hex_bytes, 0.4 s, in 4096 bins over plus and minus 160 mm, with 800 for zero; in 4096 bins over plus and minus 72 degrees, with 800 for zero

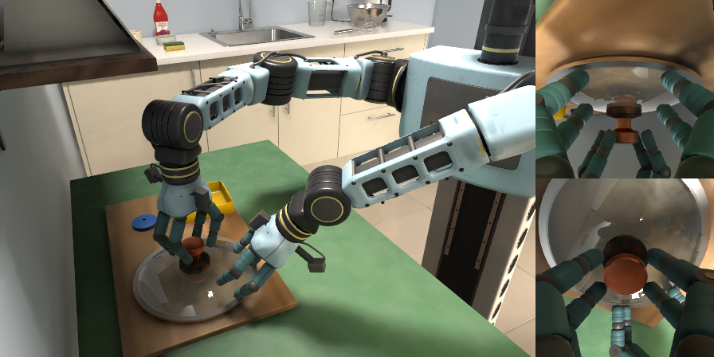R -141 426 544, 0 100 0, 62 0 79, 37, tips 19 -26 131, 19 27 131, -19 27 131, -19 -26 132. L -59 464 522, -63 76 17, -25 0 -97, 63, tips 18 40 130, 19 -39 130, -19 -40 131, -19 41 131. Base. Camera 512, -1 48 88, 100 2 0

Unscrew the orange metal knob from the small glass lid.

8078077F4805806D28AAD80080080080080080080080080080080080080080080080080080064E7FB80F804800800800800800800800800800800800800
